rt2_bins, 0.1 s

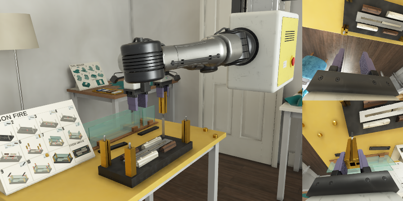R 484 -10 1067, 0 1 -100, 1 100 1, 30. L 340 361 1109, 0 0 -100, -1 -100 0, 44. Base. Camera -319 1151 1369, 59 -78 -23, -80 -60 -3

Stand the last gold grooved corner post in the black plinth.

0 128 128 126 128 128 128 255 128 128 128 128 128 128 136 128 128 128
